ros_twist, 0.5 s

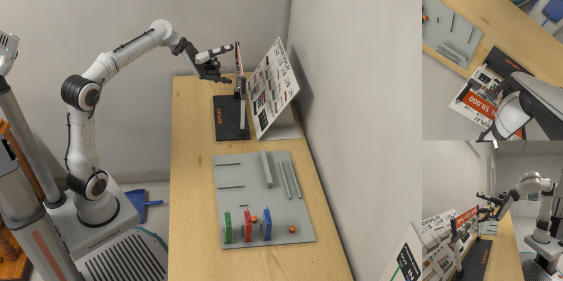R 726 6 306, 82 -58 -4, -3 4 -100, 97, tips 21 -16 175, 22 144 178, 9 62 106, -14 57 94, -30 56 84. Base. Camera -112 -1056 1168, 42 60 -68, 80 -60 -3

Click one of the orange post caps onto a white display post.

twist: {linear: {x: -0.066, y: -0.031, z: 0.037}, angular: {x: 0.37, y: -0.24, z: -0.34}}
gripper: {position: 0.068}
thumb: {thumb_x: 0.001, thumb_y: 0.051, thumb_z: 0.002}
index: {index_x: 0.000, index_y: -0.034, index_z: 0.003}
middle: {middle_x: 0.000, middle_y: 0.000, middle_z: 0.000}
ring: {ring_x: 0.000, ring_y: 0.000, ring_z: 0.000}
little: {little_x: 0.000, little_y: 0.000, little_z: 0.000}
cmd_vel: {linear: {x: 0.000, y: 0.000}, angular: {z: 0.000}}
